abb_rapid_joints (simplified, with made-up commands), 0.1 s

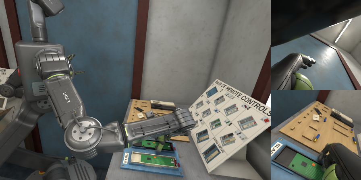R joints 3 64 10 78 98 -90 -59, 365 -491 18, -18 11 -98, 65 76 -3, 29, tips 16 16 107, 16 78 108, 6 43 72, -10 41 64, -22 40 58. L joints -45 16 -17 138 6 66 -5, 218 147 264, 84 -24 49, 44 -24 -86, 96, tips 15 12 123, 21 -106 124, 4 -106 125, -13 -107 122, -28 -104 102. Torso joints 362. Base. Camera -18 -821 435, 56 76 -33, 81 -58 8
T_ROB_R: MoveAbsJ [3.3,63.9,10.1,77.8,98.0,-90.2,-58.8], v10, fine, tool0;
T_ROB_R: g_MoveTo 29.2;
T_ROB_R: Set_thumb [16.0,16.3,106.8];
T_ROB_R: Set_index [15.8,77.7,108.0];
T_ROB_R: Set_middle [6.4,43.2,72.5];
T_ROB_R: Set_ring [-10.2,40.8,63.6];
T_ROB_R: Set_little [-21.8,40.2,57.5];
T_ROB_L: MoveAbsJ [-44.8,15.7,-17.3,138.5,6.0,65.7,-4.7], v10, fine, tool0;
T_ROB_L: g_MoveTo 96.0;
T_ROB_L: Set_thumb [15.0,12.0,123.1];
T_ROB_L: Set_index [21.1,-105.7,124.2];
T_ROB_L: Set_middle [4.0,-106.2,125.3];
T_ROB_L: Set_ring [-12.5,-106.9,121.6];
T_ROB_L: Set_little [-28.2,-104.4,102.2];
Set_torso [361.5];
Set_base [0.0,0.0,0.0];

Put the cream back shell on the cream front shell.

T_ROB_R: MoveAbsJ [3.6,64.5,10.5,78.2,98.4,-90.8,-58.1], v30, fine, tool0;
T_ROB_R: g_MoveTo 29.0;
T_ROB_R: Set_thumb [16.0,16.2,106.8];
T_ROB_R: Set_index [15.6,77.9,108.0];
T_ROB_R: Set_middle [6.4,43.2,74.5];
T_ROB_R: Set_ring [-10.2,40.8,65.6];
T_ROB_R: Set_little [-21.7,40.2,58.4];
T_ROB_L: Set_index [21.1,-105.6,124.2];
T_ROB_L: Set_ring [-12.6,-106.9,121.5];
